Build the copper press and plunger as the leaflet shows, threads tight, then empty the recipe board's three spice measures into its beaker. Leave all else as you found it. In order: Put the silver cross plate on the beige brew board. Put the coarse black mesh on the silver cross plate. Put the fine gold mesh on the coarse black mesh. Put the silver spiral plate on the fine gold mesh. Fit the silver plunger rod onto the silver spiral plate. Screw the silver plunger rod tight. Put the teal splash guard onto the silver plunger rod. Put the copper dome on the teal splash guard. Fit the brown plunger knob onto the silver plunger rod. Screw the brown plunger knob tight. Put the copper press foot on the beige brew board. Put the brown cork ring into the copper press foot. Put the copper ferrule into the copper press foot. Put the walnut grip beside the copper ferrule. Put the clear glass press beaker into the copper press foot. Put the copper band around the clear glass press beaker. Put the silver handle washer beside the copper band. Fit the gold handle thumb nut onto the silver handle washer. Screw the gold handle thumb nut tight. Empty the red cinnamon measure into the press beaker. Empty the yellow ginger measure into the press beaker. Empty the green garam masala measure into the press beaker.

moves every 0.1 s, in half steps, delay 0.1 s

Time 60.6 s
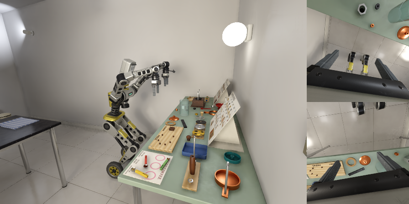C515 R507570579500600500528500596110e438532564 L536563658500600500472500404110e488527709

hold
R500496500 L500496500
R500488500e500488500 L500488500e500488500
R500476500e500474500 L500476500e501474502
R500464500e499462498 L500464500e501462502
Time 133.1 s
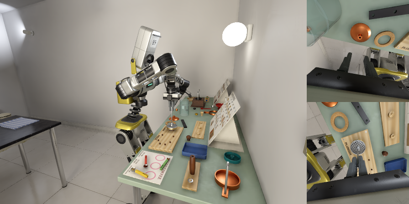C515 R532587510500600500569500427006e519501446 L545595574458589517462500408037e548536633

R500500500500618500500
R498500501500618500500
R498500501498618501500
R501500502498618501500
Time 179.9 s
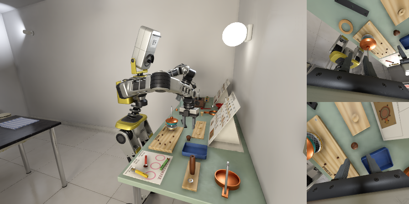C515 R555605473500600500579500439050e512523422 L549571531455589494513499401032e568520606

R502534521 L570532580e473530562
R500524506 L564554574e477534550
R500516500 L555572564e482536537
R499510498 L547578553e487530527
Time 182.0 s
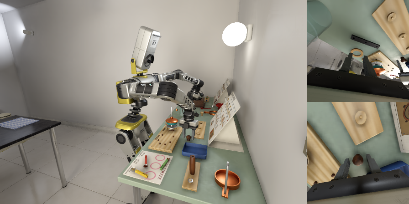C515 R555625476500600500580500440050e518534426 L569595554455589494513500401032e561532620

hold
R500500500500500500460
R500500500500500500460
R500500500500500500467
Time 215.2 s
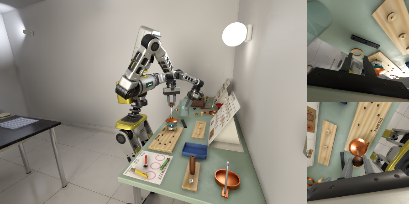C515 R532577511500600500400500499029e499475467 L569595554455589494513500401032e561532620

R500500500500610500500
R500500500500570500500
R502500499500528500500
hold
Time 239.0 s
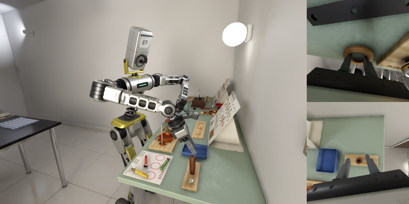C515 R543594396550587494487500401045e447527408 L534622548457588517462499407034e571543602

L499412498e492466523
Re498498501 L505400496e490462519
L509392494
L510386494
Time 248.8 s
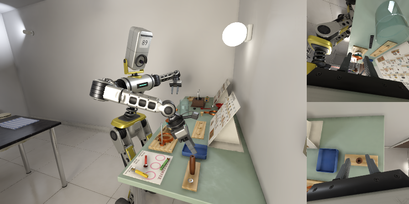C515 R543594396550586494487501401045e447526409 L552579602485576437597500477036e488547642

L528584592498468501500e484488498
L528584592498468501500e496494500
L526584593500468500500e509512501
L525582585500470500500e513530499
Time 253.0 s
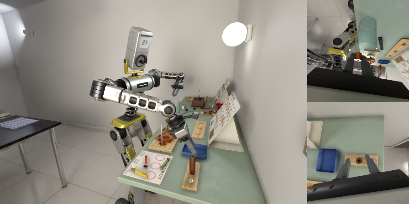C515 R543594396550587494487500401045e447526409 L548575597453575453571500430021e504528644

L470434407498552501500e574476490
L470446398498542501500e582498489
L471458393499534503500
L472472386499522503500
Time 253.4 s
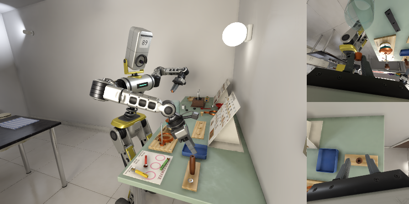C515 R543594396550587494487500401045e447526409 L541563576440575472544501410021e522526641

L473482382498512501500
L472492380
L473498377
L473500377
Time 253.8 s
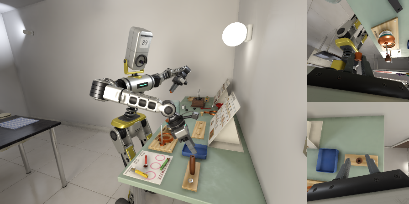C515 R543594396550587494487500401045e447526409 L535561551438575476538501407021e546533631

L472498375
L472500375e607548378
L474504375e590536368
L474508375e572530366
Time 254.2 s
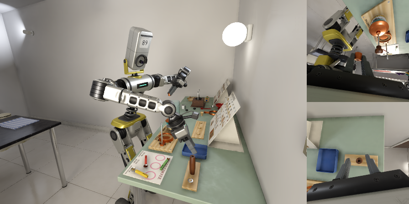C515 R543594396550587494487500401045e447526409 L529561526438575476538501407021e569544607

L473512377e553524363
L473516377e538518367
L473520377e523514368
L473526377e511512375
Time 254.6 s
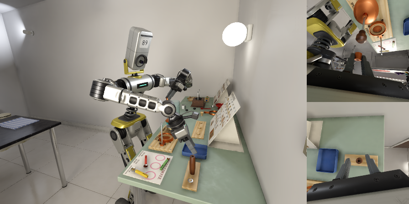C515 R543594396550587494487500401045e447526409 L523565500438575476538501407021e578548578

L476528378
L476530378
L475532381
L477538393
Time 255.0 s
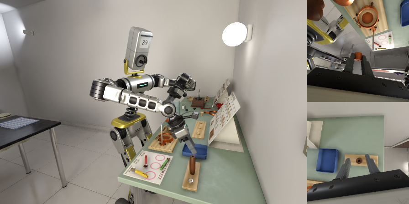C515 R543594396550587494487500401045e447526409 L517570475438574475538501407021e576551553

L482542410
L491542445
L499538477
L504530494
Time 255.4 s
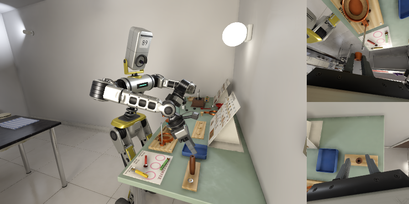C515 R543594396550587494487500401045e447526409 L514579463438574475538500408021e572554543

L503520497
hold
hold
hold
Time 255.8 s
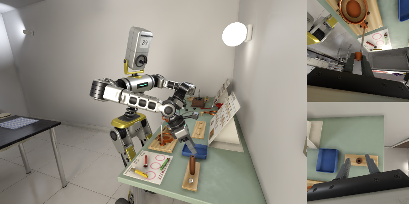C515 R543594396550587494487500401045e447526409 L515581463439575474539500408021e572555543

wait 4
L489502487
L476502477
L473506476
L480510482
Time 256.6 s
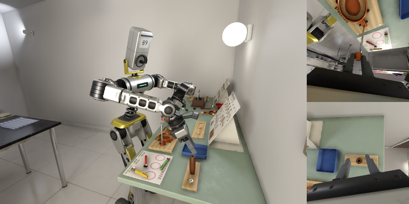C515 R543594396550587494487501401045e447526409 L512582460439575475539500408021e570555539

L491508488
L499502496499500503500
hold
L500500500500500500500
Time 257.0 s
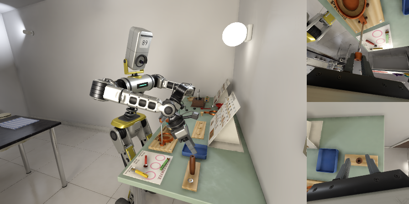C515 R543594396550586494487500401045e447526409 L510583458438574474539500408021e569556538

hold
L498502501
L500504500
L500508500
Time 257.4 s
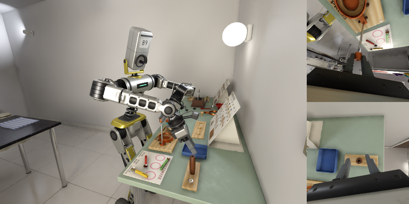C515 R543594396550586494487500401045e447526409 L510583458438574474539500408021e569556538

L500512500
L500516500
L500516500
L500510500
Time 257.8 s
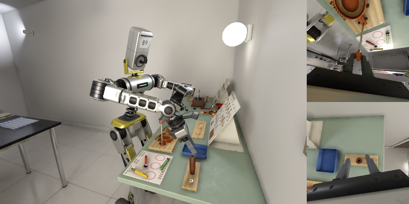C515 R543594396550587494487500401045e447526409 L510586457438574474539500408021e569558538

L500504500
hold
hold
L500522500
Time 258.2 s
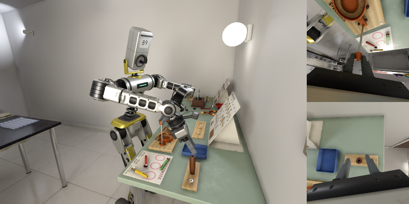C515 R543594396550587494487500401045e447526409 L510587458438574474539500408021e569558538

L500546500
L500564500
L500574500
L500580500
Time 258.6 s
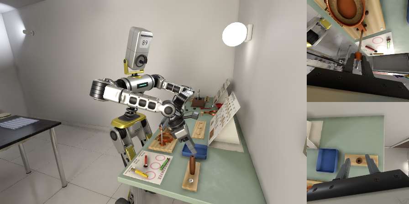C515 R543594396550587494487500401045e447526409 L510599457438574474539500408021e567564539

L500580500
L500576500
L500568500
L500548500
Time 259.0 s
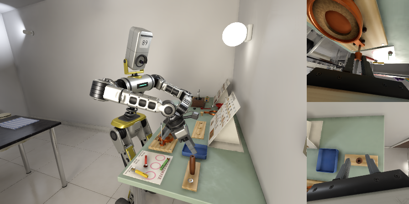C515 R543594396550587494487500401045e447526409 L510616457438574474539500408021e564572541

L501528502
L500514500
L502508499
L500504500
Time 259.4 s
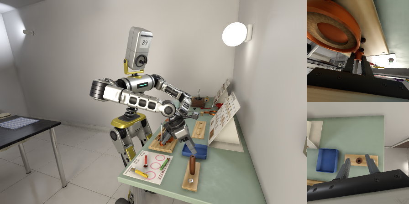C515 R543594396550586494487500401045e447526409 L510620457438574474539500408021e563574541

hold
hold
L500504500502500499513
hold
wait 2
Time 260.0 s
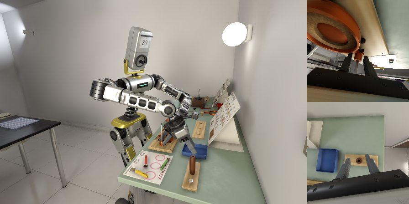C515 R543594396550587494487500401045e447526409 L510620457438574475539501408034e563574541

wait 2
L502492499
L501482502
L501462502
L500440500
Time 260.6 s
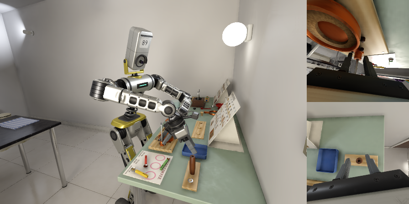C515 R543594396550586494487500401045e447526409 L510616458438574475539501408034e564572541

L499422498
L500412500
L500408500e517450493
L500408500
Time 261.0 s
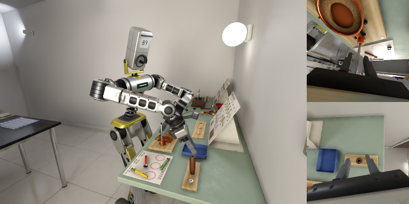C515 R543594396550586494487501401045e447526409 L510600458438575475539501408034e568563539

L498416501
L498428501
L500446500
L500464500
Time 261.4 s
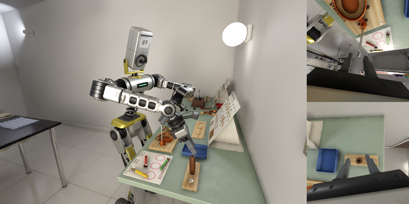C515 R543594396550587494487501401045e447526409 L510583458438575475539501408034e569555538

L499480498
hold
L500498500
hold
